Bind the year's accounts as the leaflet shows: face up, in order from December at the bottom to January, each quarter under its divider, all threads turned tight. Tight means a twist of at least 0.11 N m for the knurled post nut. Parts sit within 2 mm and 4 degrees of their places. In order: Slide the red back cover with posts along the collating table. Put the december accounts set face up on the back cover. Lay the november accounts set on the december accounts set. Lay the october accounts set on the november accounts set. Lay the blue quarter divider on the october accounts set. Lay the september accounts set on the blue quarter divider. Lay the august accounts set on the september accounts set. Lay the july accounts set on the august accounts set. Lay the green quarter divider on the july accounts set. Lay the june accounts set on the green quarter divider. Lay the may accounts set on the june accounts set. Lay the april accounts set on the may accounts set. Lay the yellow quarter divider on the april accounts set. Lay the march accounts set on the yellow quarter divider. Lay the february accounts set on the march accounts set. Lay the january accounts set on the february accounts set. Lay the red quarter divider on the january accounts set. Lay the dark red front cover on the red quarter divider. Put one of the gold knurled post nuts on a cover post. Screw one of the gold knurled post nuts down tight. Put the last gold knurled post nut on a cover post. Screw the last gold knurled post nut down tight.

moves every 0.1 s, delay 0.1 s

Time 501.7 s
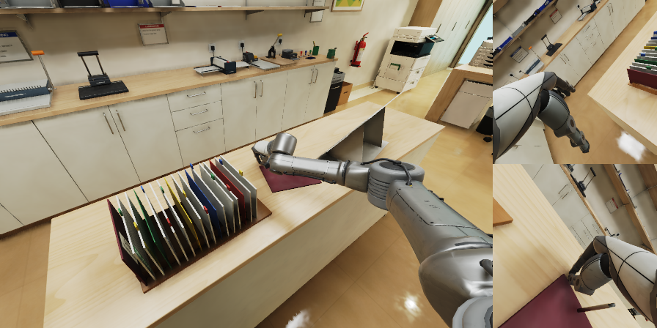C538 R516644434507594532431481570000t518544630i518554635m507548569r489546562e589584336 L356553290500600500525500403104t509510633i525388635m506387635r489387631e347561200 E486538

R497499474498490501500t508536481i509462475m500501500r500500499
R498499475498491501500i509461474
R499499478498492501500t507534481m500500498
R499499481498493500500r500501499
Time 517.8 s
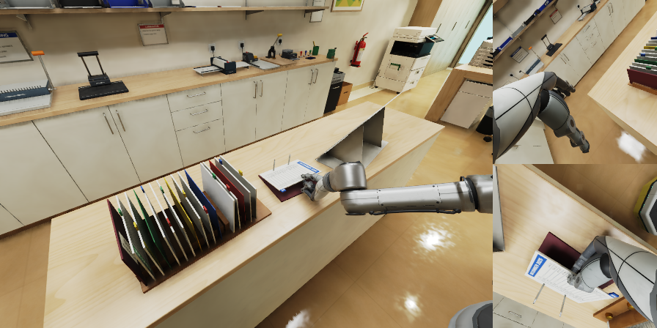C538 R556638399454529584514596475000t517540633i518562635m507549568r489547560e632561309 L356553290500600500525500403104t509510633i525388635m506387635r489387631e347561201 E486538

R504503494487500493500t500498500i500502500
R504501492486500492500
R504500490489500494500
R504500489494500497500
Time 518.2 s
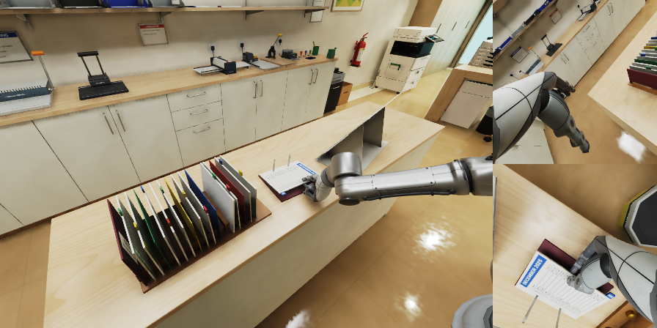C538 R558639395457546578522589460001t517539633i518563635m507549568r489547560e629554313 L356553290500600500525500403104t509510633i525388635m506387635r489387631e347561201 E486538

R507498488m500500502r500499502
R508495486t500499500m500501504r500498505
R507494488t500498501m500500505r500497507
Ri500501500m500498508r500498507
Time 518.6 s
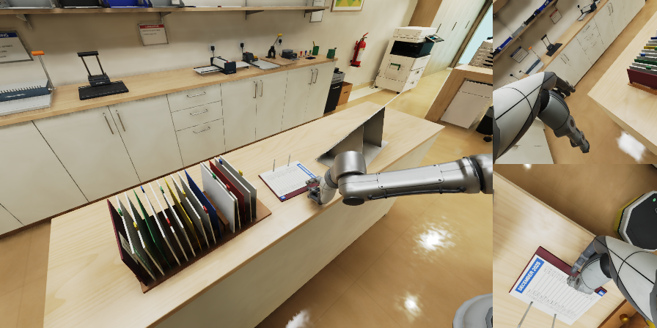C538 R560638391458547578522588459002t516538634i518563635m507549573r489544567e631551311 L356553290500600500525500403104t509510633i525388635m506387635r489387631e347561201 E486538

Rr500499505
Ri499501500m500500503r500500503
R501499499m500500502
R501494494t500502500i499498500m500500503r500500501
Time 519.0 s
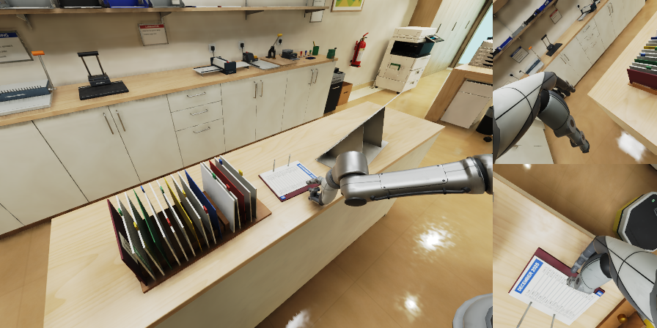C538 R561638391458547578522588459002t516537634i517564635m507547578r489543571e631551310 L356553290500600500525500403104t509510633i525388635m506387635r489387631e347561201 E486538

R501486486t500503499i500498499
R491473484499501500500t501513496i502489496m500500499r500500498
R476461489498503500500t500501501i500499501m499500500r500500501
R461452494495506501500t500503499i500498500m499500500r500500499
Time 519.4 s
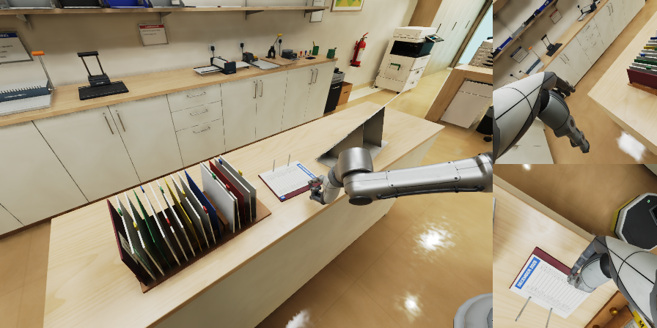C538 R555626386460548578521588457000t517543634i518560635m507547579r489543571e632546309 L356553290500600500525500403104t509510633i525388635m506387635r489387631e346561201 E486538

R453447497491510502500t500507498i501494498m500500496r500500497
R449446497486514503500t499500500i500499500m500500501r500500501
R448448495483518504500t499495502i499504502r500500502
R446453491482520504500m500500502
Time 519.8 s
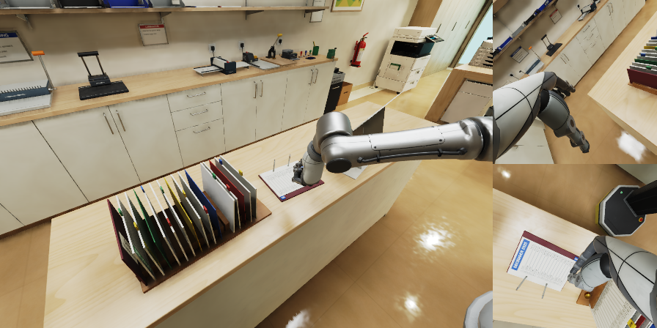C538 R535605384474561575505578438000t517541634i517561635m507547580r489543571e621539320 L356553290500600500525500403104t509510633i525388635m506387635r489387631e347561201 E486538

R443459488481521504500m500500501e450480537
R440465484481521504500e446482535
R438471481481521504500t500499500e446486531
R438479477481521505500e447491527
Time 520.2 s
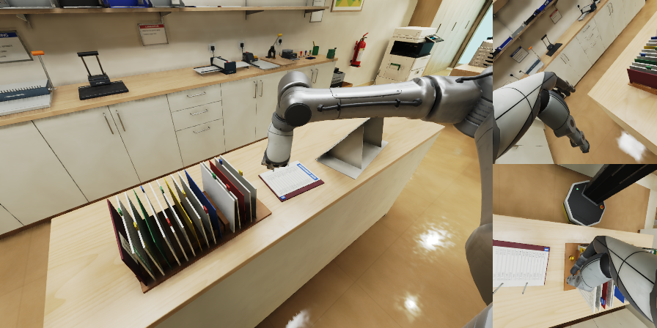C538 R511593377491579561480559422000t517540635i517562636m507547581r489543571e601532334 L356553290500600500525500403104t509510633i525388635m506387635r489387631e347561201 E486538

R438484475481521505500e448494523
R439490473481520505500e449498520
R439494472481520505500e451503517
R440496471481521505500e453505514
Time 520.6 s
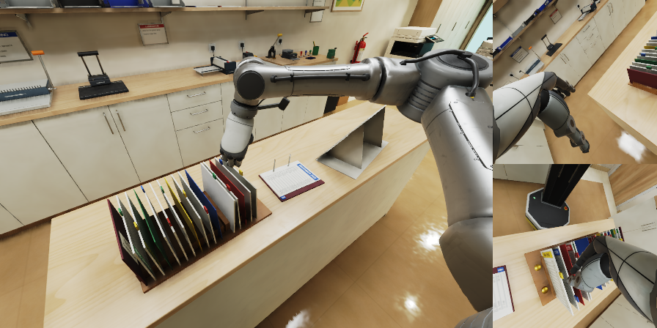C538 R489590366500591542456538418000t517539635i517562636m507547581r489543571e580530342 L356553290500600500525500403104t509510633i525388635m506387635r489387631e347561201 E486538

R440498470482521505500e455506511
R440499471482520505500e456508509
R440499471482520506500e458510507
R440499470483519506500e459510505
